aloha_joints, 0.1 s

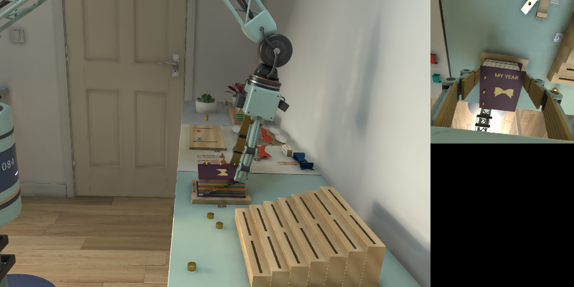R joints 5 51 89 -1 51 -6, 826 -72 86, -20 0 -98, 3 -100 0, 105. Torso joints 149. Base. Camera 701 -1068 466, 5 95 -30, 100 -3 6
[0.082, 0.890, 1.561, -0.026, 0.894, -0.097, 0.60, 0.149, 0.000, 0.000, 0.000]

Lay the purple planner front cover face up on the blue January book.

[0.082, 0.892, 1.563, -0.027, 0.889, -0.097, 0.54, 0.149, 0.000, 0.000, 0.000]
